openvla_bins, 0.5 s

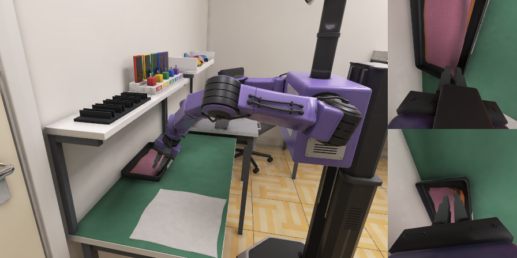R -112 73 1170, -43 81 40, 88 47 -3, 14. L -147 151 975, -43 81 40, 88 48 -2, 14. Base. Camera 1254, 2 -94 -35

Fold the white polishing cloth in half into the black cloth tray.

139 105 116 128 128 128 49 140 105 117 128 128 128 49 128 128 128
